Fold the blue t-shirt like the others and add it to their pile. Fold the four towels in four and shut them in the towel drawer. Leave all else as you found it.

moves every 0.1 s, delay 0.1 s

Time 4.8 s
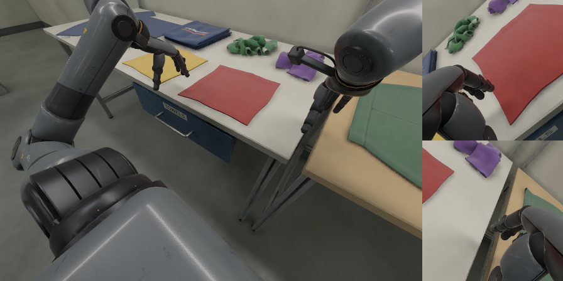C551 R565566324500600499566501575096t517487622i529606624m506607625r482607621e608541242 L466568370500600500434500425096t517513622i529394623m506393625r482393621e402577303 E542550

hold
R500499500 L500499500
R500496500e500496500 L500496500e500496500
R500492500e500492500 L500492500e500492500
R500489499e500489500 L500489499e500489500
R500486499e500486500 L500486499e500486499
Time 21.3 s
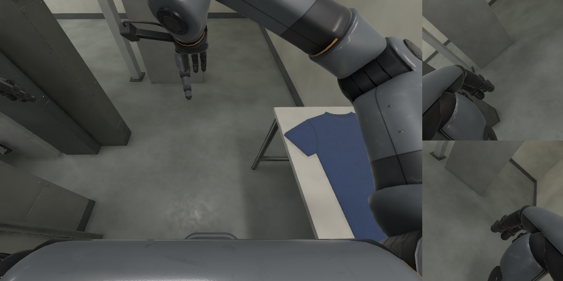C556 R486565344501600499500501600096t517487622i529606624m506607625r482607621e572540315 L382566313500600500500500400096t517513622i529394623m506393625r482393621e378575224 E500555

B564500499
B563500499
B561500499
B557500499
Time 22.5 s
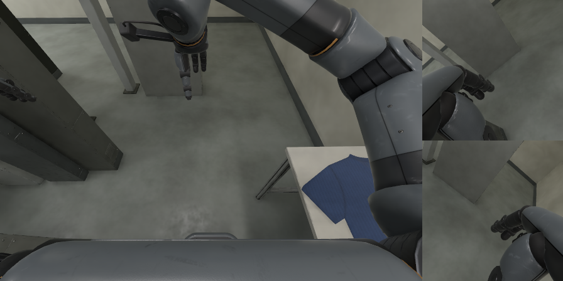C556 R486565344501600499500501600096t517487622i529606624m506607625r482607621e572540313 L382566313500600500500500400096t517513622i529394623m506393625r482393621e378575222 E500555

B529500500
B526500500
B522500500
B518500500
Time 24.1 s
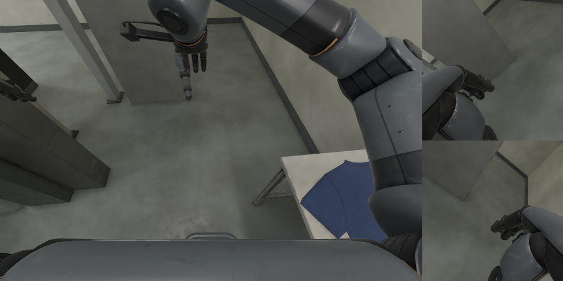C556 R486565344501600499500501600096t517487622i529606624m506607625r482607621e574540310 L382566313500600500500500400096t517513622i529394623m506393625r482393621e378575222 E500555

R502500500 B500500445
B500500441
B500500436
B500500431
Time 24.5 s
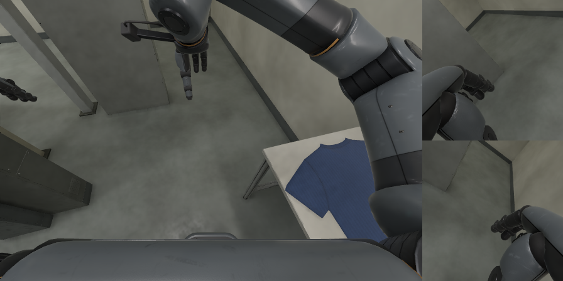C556 R487565344501600499500501600096t517487622i529606624m506607625r482607621e575540310 L382566313500600500500500400096t517513622i529394623m506393625r482393621e378575224 E500555

L501500500 B500500427
B500500423
B500500421
L501499500 B500500419
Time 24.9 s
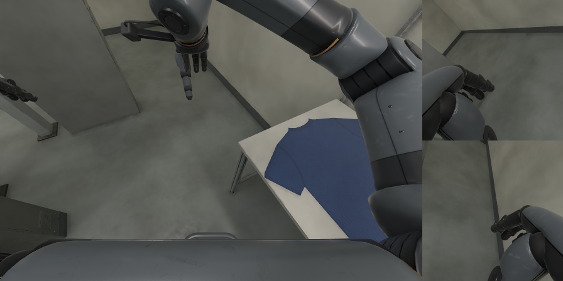C556 R487565344501600499500501600096t517487622i529606624m506607625r482607621e576540309 L382566313500600500500500400096t517513622i529394623m506393625r482393621e378575224 E500555

B500500417
B500500416
B500500415
B500500415
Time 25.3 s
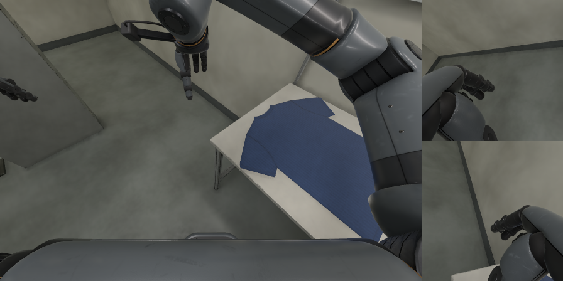C556 R487565344501600499500501600096t517487622i529606624m506607625r482607621e576540309 L382566313500600500500500400096t517513622i529394623m506393625r482393621e378575224 E500555

B500500416
B500500417
B500500419
B500500421
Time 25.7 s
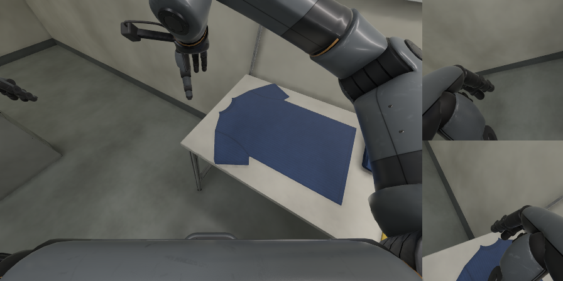C556 R487565344501600499500501600096t517487622i529606624m506607625r482607621e575540309 L382566313500600500500500400096t517513622i529394623m506393625r482393621e378575224 E500555

B500500424
B500500427
B500500432
B500500436
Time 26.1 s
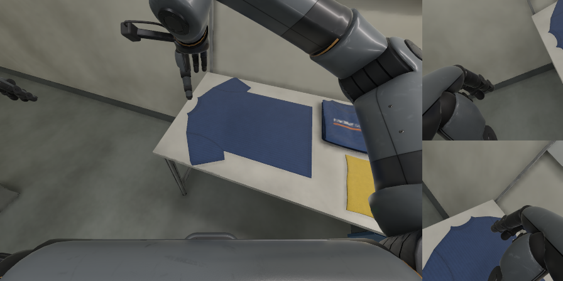C556 R487565344501600499499501600096t517487622i529606624m506607625r482607621e575540309 L382566313499600500500500400096t517513622i529394623m506393625r482393621e378575224 E500555

B500500441
L499500499 B500500446
B500500452
B500500458
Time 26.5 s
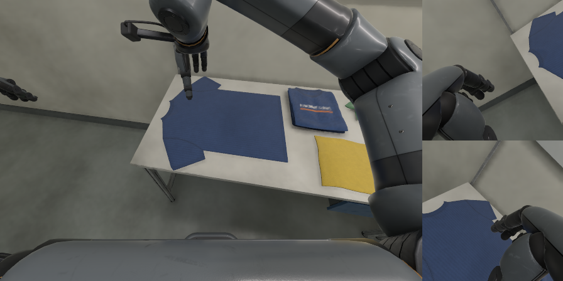C556 R487565344501600499499501600096t517487622i529606624m506607625r482607621e574540310 L382566313499600500500500400096t517513622i529394623m506393625r482393621e378575222 E500555

R499500499 B500500464
B500500471
L499500499 B500500478
B500500484
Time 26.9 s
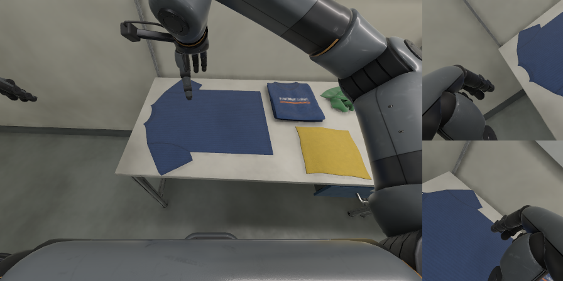C556 R487565344501600499500501600096t517487622i529606624m506607625r482607621e573540311 L382566313499600500500500400096t517513622i529394623m506393625r482393621e378575221 E500555

R498499500 L499500498 B500500491
hold
hold
R500500499
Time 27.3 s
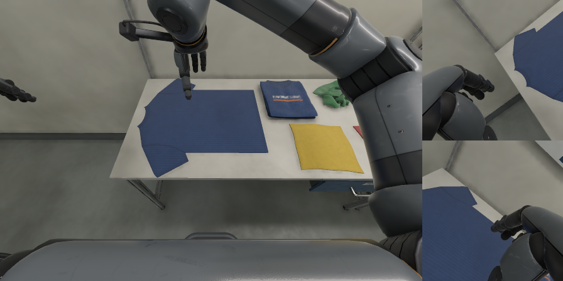C556 R486565344501600499500501600096t517487622i529606624m506607625r482607621e572539312 L382566312499600500500500400096t517513622i529394623m506393625r482393621e378575220 E500555

hold
hold
R510503502t500501501i500499501m500498500r500498500 L507503501t500499501i500501501m500502500r500502500
R520508504t500507502i499493501m500493500r501493500 L513507503t500493502i499507501m500507500r501507500
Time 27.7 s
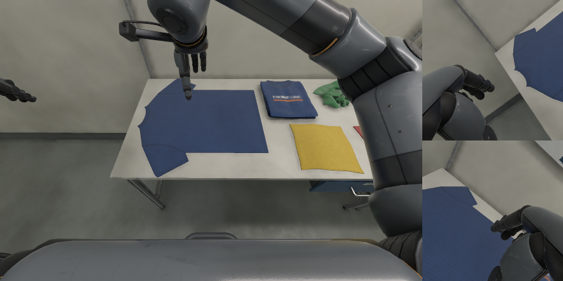C556 R487565344501600499499501600096t517487622i529606624m506607625r482607621e574540311 L382566313500600500500500400096t517513622i529394624m506393625r482393621e378575220 E500555

R531513506t500511502i499489501m500488500r501488500 L521512504t500489501i499511501m500512500r501512500
R539516508t500514501i499486500m500488500r501489500 L527516506t500487501i499514501m500512500r501512500
R545520510t500513500i499488500m500488500r501488500 L531520506t500487500i499512500m500512500r501512500
R544522510t500510500i499488500m500488500r501488500 L531521506t500488500i499511500m500512500r501512500
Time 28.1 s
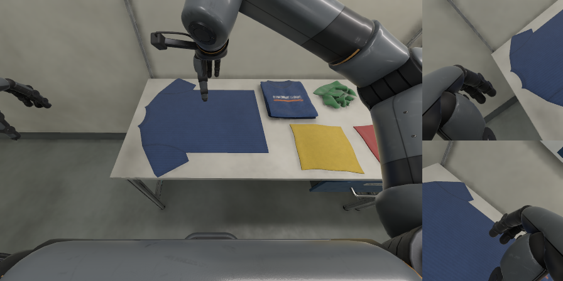C556 R501571347500600499499501600076t517501624i528592625m506594625r483594621e589544305 L392573315499600500500500400077t517500624i528408625m506406625r483406621e379577219 E500555

R530517506t500511500i499489500m500488500r501488500 L521516504t500488500i499511500m500512500r501512500
R516509503t500506500i500495500m500490500r501494500 L510509502t500495500i500502500m500501500r501506500e500498497
R507505502t500504500i500496500m500495500r500495500 L504506501t501482498i499508499m500504499r500505500e499495496
R506505502t500503500m500497500r500497500 L498505499500499500500t500498500i500503500m500504500r500503500e496480486
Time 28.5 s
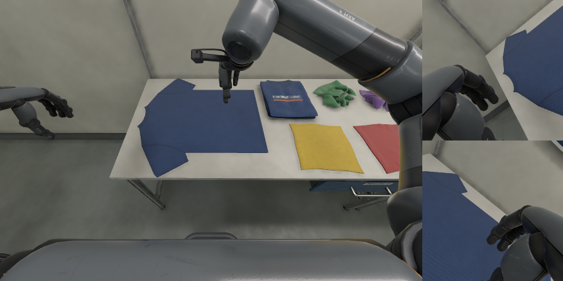C556 R512577349500600499499501600053t517511624i527581625m506580625r484582621e597547300 L399578317499600500500500400055t517488624i527418625m506416625r484418621e378576218 E500555

R508505502i500498500r500497500 L494503497501497501500t500499500m500505500e494452470
R509504501i500498500 L501503499t500499500i500503500m500501500e495428470
R510505500t500511498i499493499m500496499e503500496 L515506503500502499500t500502500i500501500m500502500e498425483
R510506501t500502500i500499500m500499500e507505494 L516507505499503498500i500499500e500447496
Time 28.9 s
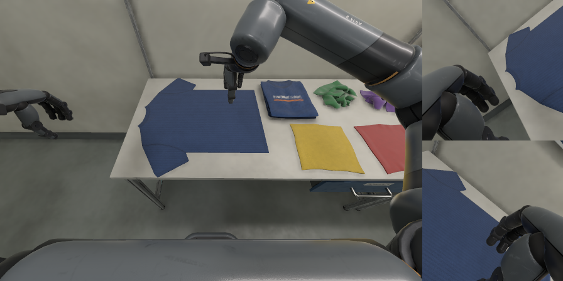C556 R516580350501600499499501600048t517514624i526578625m506579625r485579621e600547298 L400580317498600501503501400044t517482623i526423625m506420624r485421621e377549208 E500555

R509506503t500499500i500502500m500501500e507506494 L508506504i500498500e501473500
R507505504501500500500 L502503503500500499500i500499500e501486499
R505504501m500501500 L501502501e501490499
L500501499
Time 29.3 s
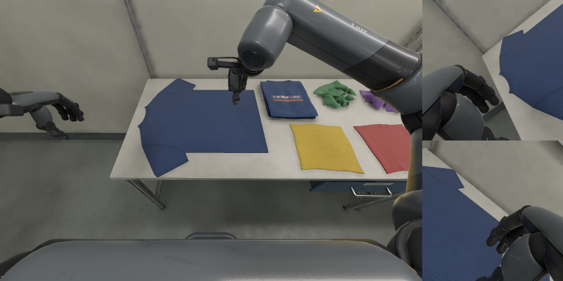C556 R519582351500600500499500600046t517516624i526578624m506579624r485579621e603549295 L403582318500600500500500400047t517485623i526421625m506422624r485421621e377540207 E500555

R501500499
hold
hold
hold
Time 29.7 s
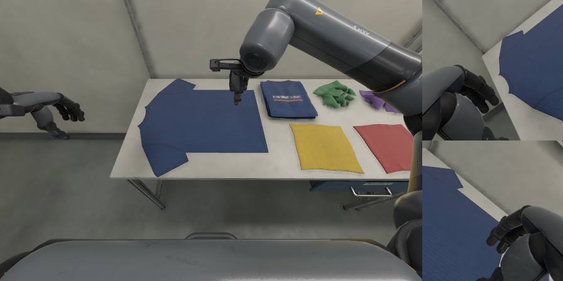C556 R520582351500600500499500600047t517515624i526579624m506579624r485579621e603549296 L403582318500600500500500400047t517485623i526422625m506422624r485421621e377540208 E500555

R506507502 L500506503e498503502
R513514505 L500512506e497507508
R520522508 L502519511e495509511
R525529510 L503526514e495510515
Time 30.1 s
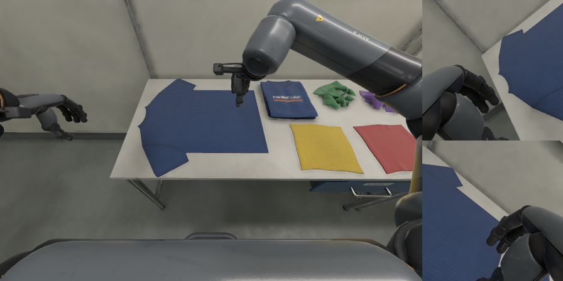C556 R524587353500600500499500600047t517515624i526579624m506579624r485579621e607551293 L403586320500600500500500400047t517485623i526422625m506422624r485421621e376543211 E500555

R529534511 L504531516e495509518
R531537511 L504533516e495509519
R530537510 L505534515e495508518
R528538508 L506536513e496502519
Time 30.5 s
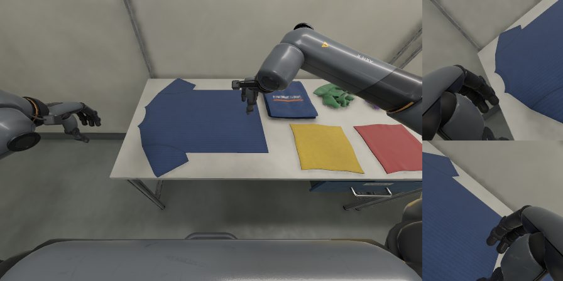C556 R536602357500600500499500600047t517515624i526579624m506579624r485579621e613555284 L405600327500600499500499400047t517485623i526422625m506422624r485421621e374546219 E500555

R525537506 L507536510
R524537505 L507536507
R522537502 L508536503
R520536500 L509536501
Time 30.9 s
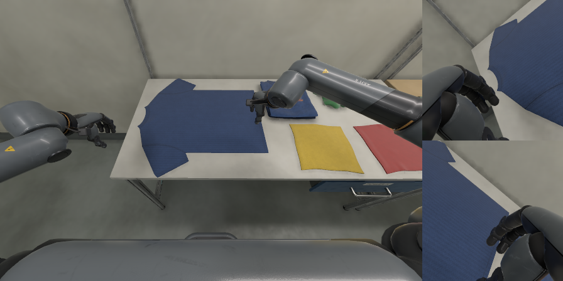C556 R547618359500600500499500600047t517515624i526579624m506579624r485579621e616559278 L408616331500600499500499400047t517485623i526422625m506422624r485421621e373542229 E500555

R516531499 L510532499501500500500
R513528500 L510527498501499501500
R512528499 L513528498
R512530499 L520533498
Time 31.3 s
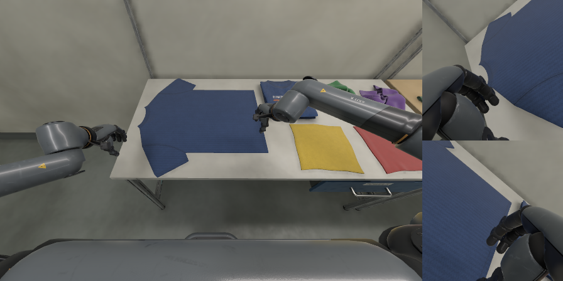C556 R554632359500600500499500600047t517515624i526579624m506579624r485579621e617562275 L413629331499600500501500400047t517485623i526422625m506422624r485421621e372546235 E500555

R513533499 L528537497
R514535499 L533538496
R514535498 L535538496500501500500
R511531499 L534534496
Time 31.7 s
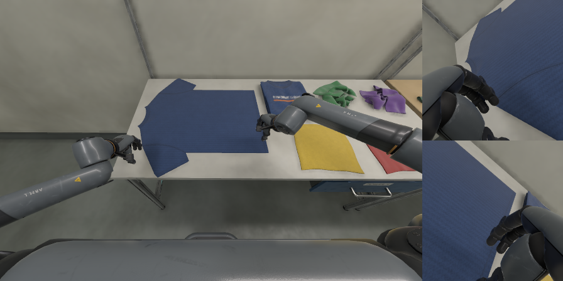C556 R560647359500600500499500600047t517515624i526579624m506579624r485579621e618567274 L426645330500600500501500400047t517485623i526422625m506422624r485421621e376573236 E500555

R508527499 L531531496
R505520499 L524523496
R502514499 L515515497
L507508498
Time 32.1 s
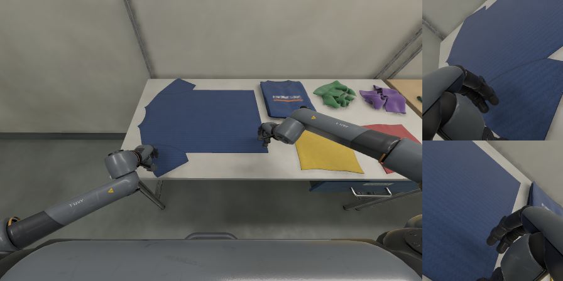C556 R563658358500600500499500600047t517515624i526579624m506579624r485579621e616571273 L438657329499600500500500400047t517485623i526422625m506422624r485421621e382587237 E500555

R500501500
hold
hold
R500501500 L500501500
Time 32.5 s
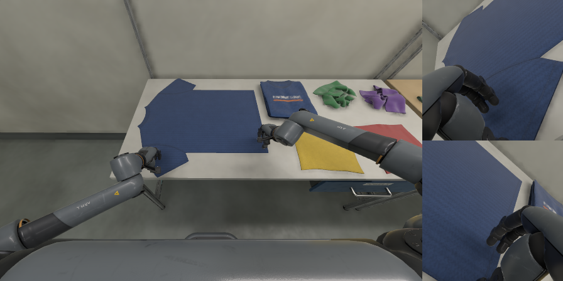C556 R563658358500600500499500600047t517515624i526579624m506579624r485579621e616571274 L439658328500600500500500400047t517485623i526422625m506422624r485421621e382588237 E500555

R500503500 L500502500
R501505499 L499504500
R501506499 L499506499
R500507498 L500507499500500499500
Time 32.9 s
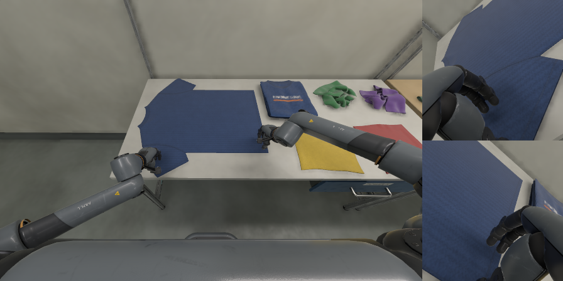C556 R563660358500600500500500600047t517515624i526579624m506579624r485579621e616572273 L438660328500600500500500400047t517485623i526422625m506422624r485421621e383588236 E500555

R500507498 L500508500e500501501
R500507499 L499507500
R500507499 L499506500
R501505499 L500505499
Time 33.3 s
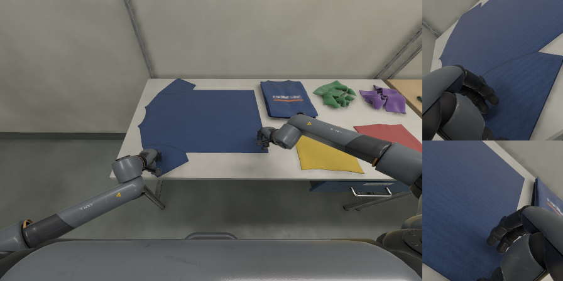C556 R563663358500600500499500600047t517515624i526579624m506579624r485579621e615574273 L438663328500600500500500400047t517485623i526422625m506422624r485421621e383589236 E500555

R501503499 L500504499
hold
R500501500
hold
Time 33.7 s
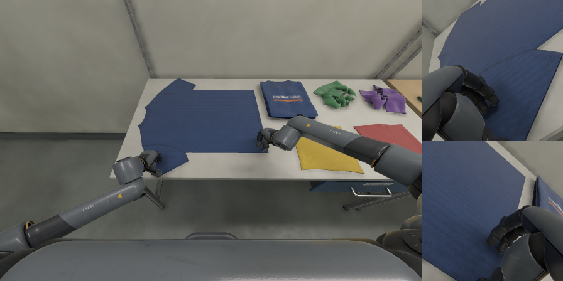C556 R563664358500600500500500600047t517515624i526579624m506579624r485579621e615574273 L438664328500600500500500400047t517485623i526422625m506422624r485421621e383590236 E500555

hold
hold
R500501500 L500501500
R500502500 L500502500
R500502500 L500503500
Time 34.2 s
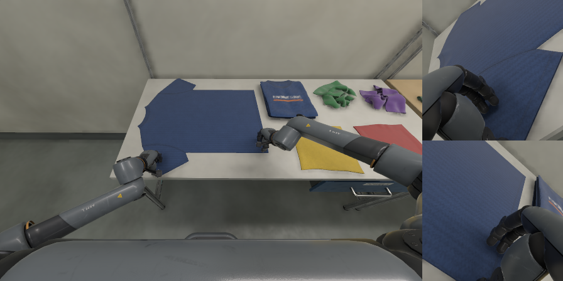C556 R564665358500600500500500600047t517515624i526579624m506579624r485579621e615574274 L438665328500600500500500400047t517485623i526422625m506422624r485421621e384590236 E500555

R499502500 L500503500
R499503500 L500503500
R500503499 L500503500
R501503499 L500503500
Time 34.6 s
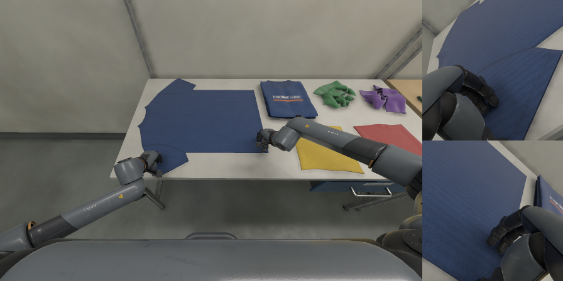C556 R563666357500600500499500600047t517515624i526579624m506579624r485579621e614575274 L438666328500600500500500400047t517485623i526422625m506422624r485421621e384591236 E500555

R500503500 L500502500
R500503500 L500502500
R500503500 L500503500
L500504500m500499500
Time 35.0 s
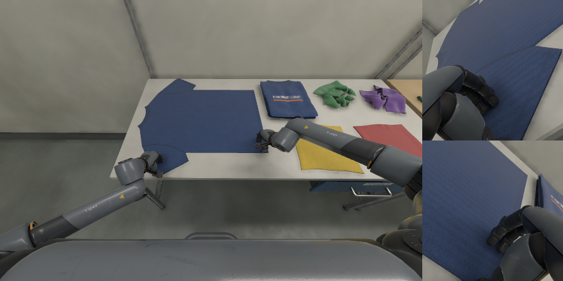C556 R563667358500600500499500600047t517515624i526579624m506579624r485579621e614576274 L438667328500600500500500400046t517485623i526422625m506422624r485421621e384591236 E500555

R500502500
hold
hold
R500501501 Lt499500500m500498501
hold
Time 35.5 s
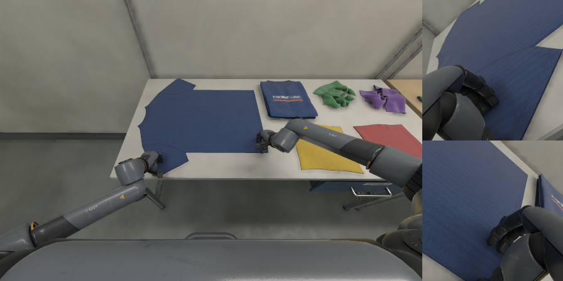C556 R563668358500600500499500600047t517515624i526579624m506578624r485579621e614576274 L438667329500600501500501400047t516485623i526422625m506422624r485421621e385592236 E500555

R500501500 Li500499500
Lm500498501
R500502500 L500503499
R500503500i500499500
Li500499500
Lm500498501
R500503500i500500501 L500503500
Rm500501501 Li500499501
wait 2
Rt500505500i499494500m500495500r500495500 Lt500495500i500505500m500505500r500505500
Li499506499
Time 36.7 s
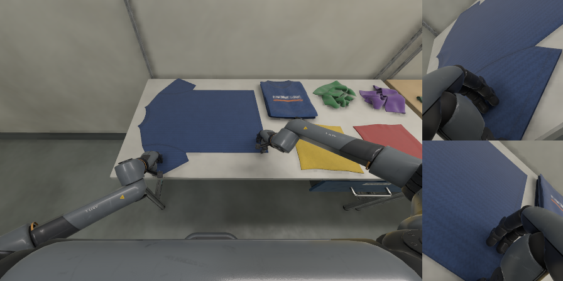C555 R563668358500600501499499600047t517515624i526578625m506578625r485579621e614576274 L439667329500600501500501400047t516485623i526422625m506421625r485421621e385592236 E500555

Rt500505500i499493499m500495500r500495500 L500503500i499506499m500505500r500505500
Rt500504500i499492499m500495500r500495500 Lt500496500i499506500m500505500r500505500
Rt500504500m500495500r500495500 Lm500505500r500505500
Rt500504500m500495500r500495500 Lt500496500i500504500m500505500r500505500
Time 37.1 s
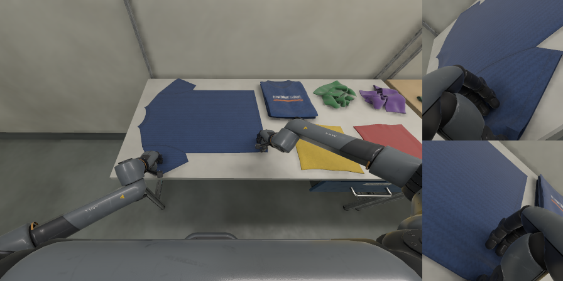C556 R563668358500600501499499600034t517520624i526570625m506572624r485572621e614576274 L439667329500600501500501400035t516480623i526428625m506428624r485428621e385591236 E500555

Rt500504500i500495500m500495500r500494500 Lt500496500i499506500m500505500r500505500
Rt500505500m500495500r500494500 Lt500496500m500505500r500505500
Rt500505500i500496500m500495500r501494500 L500504499t500496500i499505500m500505500r500505500
Rt500505500i500495500m500496500r501494500 Lt500496500i499506500m500505500r500505500
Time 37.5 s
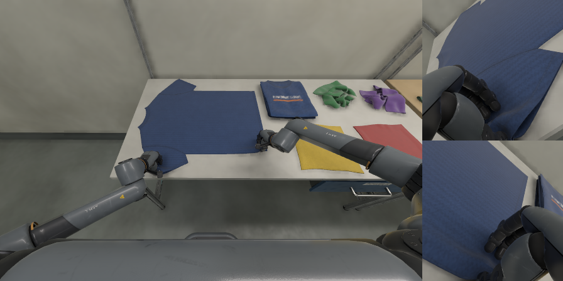C556 R563668358500600501499499600024t517525624i525566625m506566624r486565621e614576274 L439667329501600501500501400026t516475623i525433625m506434624r486434621e385592236 E500555

Rt500505500i500495500m500496500r501494500 Lt500496500i499506500m500505500r500505500
Rt500506500i500495500m500496500r501494500 L499503499t500496500i499506500m500505500r500505500
R500504499t500506500i500495500m500496500r501494500 Lt500495500i499507499m500505500r500505500
Rt500506500i500495500m500496501r501494500 Lt500495500i499507499m500505500r500506500
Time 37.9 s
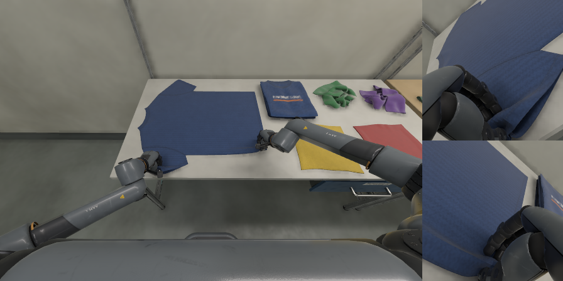C556 R563668358500600501499499600013t517530624i525561625m506561624r487557621e614576274 L439667329501600501500501400016t516471624i525439625m506439625r486440621e385591236 E500555

Rt500506500i499495500m500496501r501494499 Lt500495500i499506500m500505500r500506500
Rt500506500i499494500m500495500r501494499 L500503499t500495500i500505500m500505500r501506500
R501504499t500507500i499494500m500494500r500495500 Lt500495500i500505500m500505500r501506500
Rt499508499i499493499m500494499 L500504499t500495500i499506499m500505500r501506500
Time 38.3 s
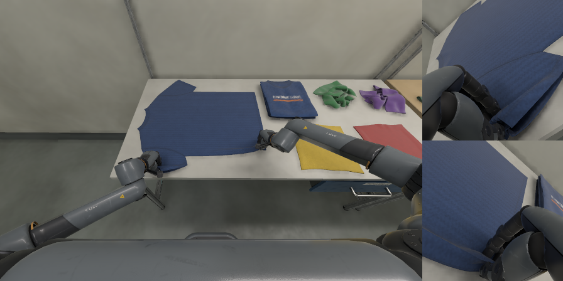C556 R563668358500600501499499600004t517535625i524555625m506556625r487550621e614576274 L439667329501600501500501400004t516466624i524446625m506445625r487447621e385591236 E500555

R501504499t500506499i499493499m500494500 Lt500494500i499506499m500505500
Ri500496499m500498499 Lt500493500m500506500
Rt501521493i499488496m500495497 Lt501491498m500502499
R500504499t504537483i498480491m500490494 Lt503474490i499515494m500508496
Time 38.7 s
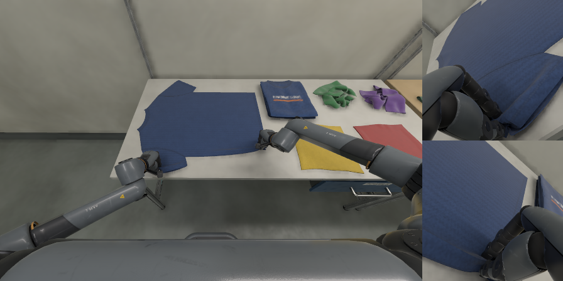C555 R563668358500600501499499600001t517535625i524552625m506553625r487548621e614576274 L439667329500600501500501400000t516464625i524449625m506449626r487452621e385591237 E500555

R500503499t507548473i498473486m500486492 L499503498t506460479i498524488m500513493
L499503499t507455474i498527485m500515492
Rm500486493
Lt508457475
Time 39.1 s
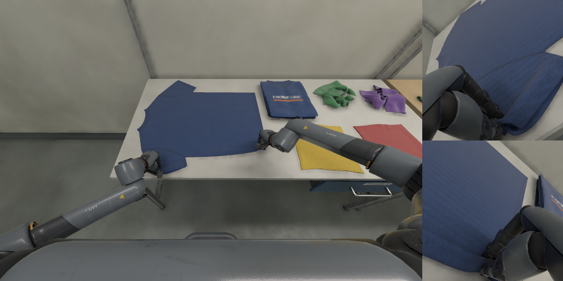C555 R563668358500600500499500600000t517537625i524552625m506554625r487548621e614576274 L438667329500600500500500400000t515461624i524449625m506449625r487452621e384591236 E500555

hold
R501504500 Li498527486
hold
hold
hold
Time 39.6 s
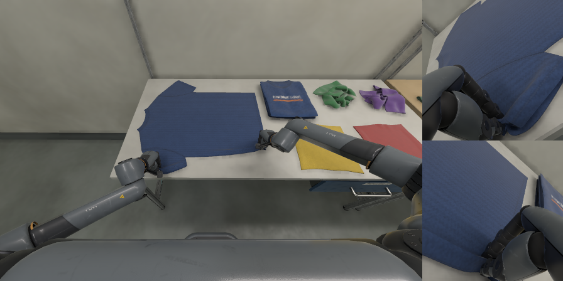C555 R563668358500600500499500600000t517537625i524552625m506554625r487548621e614576274 L439667329500600500500500400000t515461624i524450625m506449625r487452621e385591237 E500555

R501503500 L500504500
hold
L500503500
hold
R500504500
hold
hold
R501503500
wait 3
R501501498 L499500498
R501498497 L499497497
R501494495 L500493495
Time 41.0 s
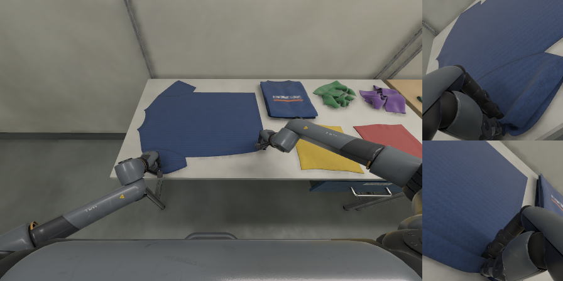C556 R563667357500600500499500600000t517537625i524552625m506554625r487548621e614576273 L438666328500600500500500400000t515461624i524450625m506449625r487452621e384591236 E500555

R501491493 L500490493
R500493491 L499492491
R501497490499501500500 L499497490
R501499489 L499499489
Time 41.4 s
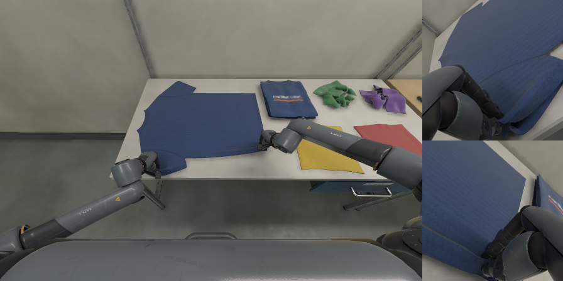C556 R564665354500600500500500600000t516537625i524552625m506554625r487548621e617573271 L438663325500600500500500400000t515461624i524450625m506449625r487452621e383588233 E500555

R500500489500500500500 L500500488499500500500
R501500488 L500499488
R501500487 L500500487
R500500486 L500500486
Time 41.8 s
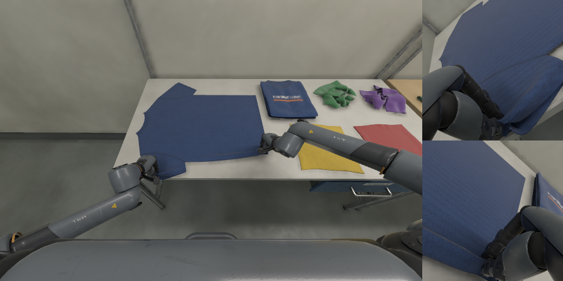C556 R564665348500600499500501600000t516537625i524552625m506554625r487548621e618572268 L438663320500600499500499400000t515461624i524450625m506449625r487452621e382586229 E500555

R500500486 L500499486
R500500486 L499500486
R500500485 L500500485
R501500484 L500500484
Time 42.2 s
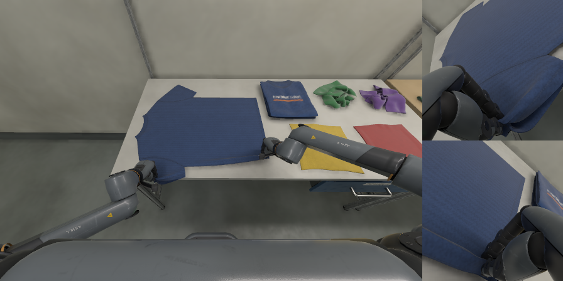C556 R564664343500600500500500600000t516537625i524552625m506554625r487548621e620571265 L438663313500600499501499400000t515461624i524450625m506449625r487452621e381584224 E500555

R500500484 L500500483e498492491
R500500484 L500500483
R500500483 L500500483
R500500482 L500500482
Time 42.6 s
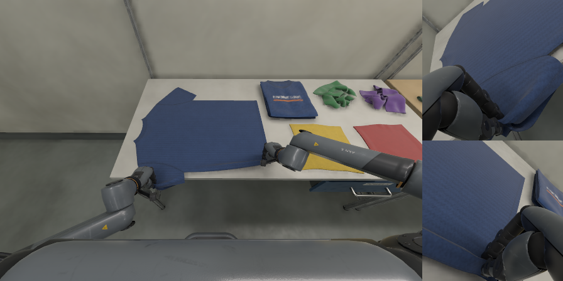C556 R564665335500600499500501600000t516537625i524552625m506554625r487548621e622569261 L438663306500600500501500400000t515461624i524450625m506449625r487452621e380581220 E500555

R500500481 L501500481
R499500481 L501500480
R499500481 L500500480
R499500482 L500500481
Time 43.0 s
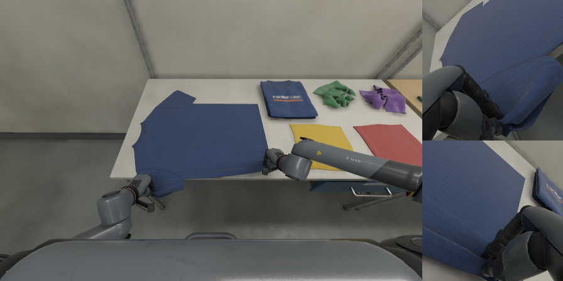C556 R564665327500600499500501600000t516537625i524552625m506554625r487548621e624567257 L438663298500600500501500400000t515461624i524450625m506449625r487452621e381578213 E500555

R500500483 L501501483
R500500486 L501501487
R500500491 L500500490
R500500495 L500500495
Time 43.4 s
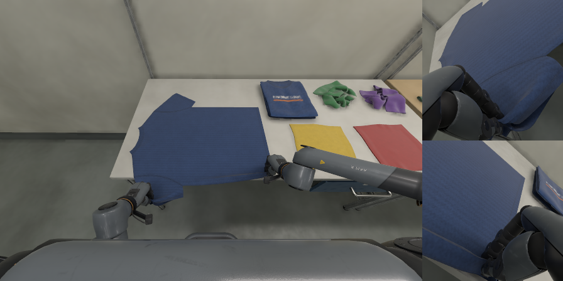C556 R564664320500600499500501600000t516537625i524552625m506554626r487548621e625566254 L438663291500600500501500400000t515461624i524450625m506449625r487452621e381575209 E500555

hold
L500500500
hold
hold
R500499501 L500497503e496497506
